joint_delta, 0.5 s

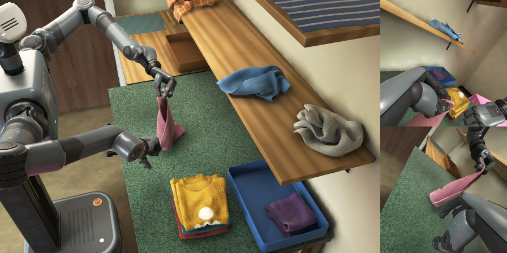R joints 28 118 -40 144 114 -20 -34, 428 -243 134, 19 0 -98, 46 88 9, 25, tips 17 18 124, 26 75 125, 6 43 75, -13 40 66. L joints 88 65 -83 117 131 -11 39, 517 -82 269, -38 -82 -42, -91 42 0, 0, tips 14 -37 124, 24 -51 125, 6 -45 64, -14 -43 56. Torso joints 574. Base. Camera 345 -1092 1070, 19 71 -68, 96 -28 -2

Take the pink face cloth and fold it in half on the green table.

R336492646498407519582492t500506500i500496500m500500500r500500500 L502501501500501499501500t505485495i499515494m500500500r500500500 T498 B500500500
